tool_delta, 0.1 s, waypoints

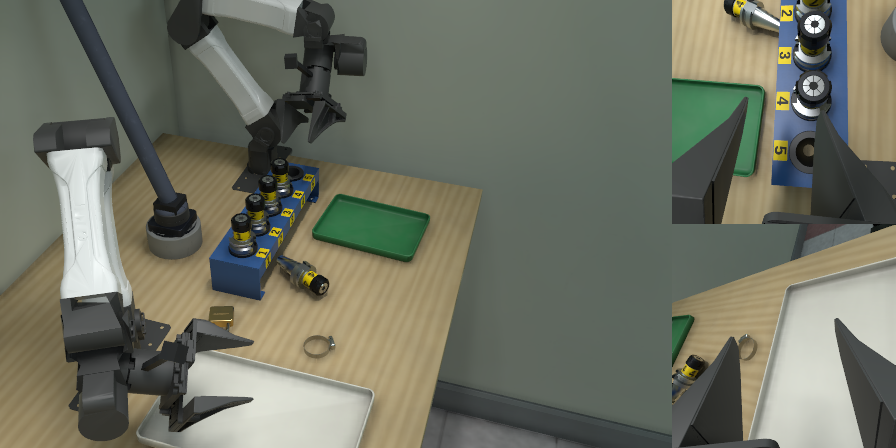R -104 727 651, 91 35 21, 6 40 -92, 75. L -57 676 1178, -10 71 -70, -90 24 37, 54. Camera 851, 1 60 80, 100 -2 0

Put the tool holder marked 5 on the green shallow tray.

L511522512492508507500
